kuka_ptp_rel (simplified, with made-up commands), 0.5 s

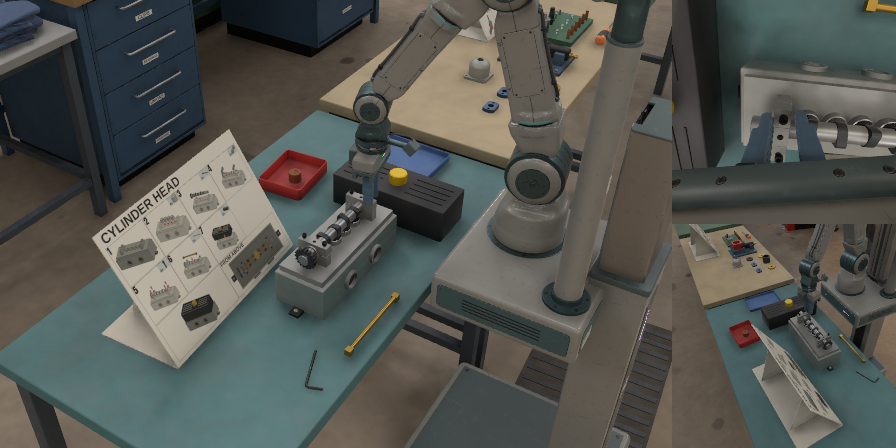R joints -10 10 8 136 -2 34 8, 386 106 157, 0 0 -100, -19 98 0, 22. Torso joints 553. Camera -289 1296 1144, 43 -66 -61, -84 -54 0

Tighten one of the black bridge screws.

PTP_REL {A1 -7.25, A2 -0.11, A3 -7.65, A4 0.22, A5 2.12, A6 -0.44, A7 41.26}
GRIP(0.0)
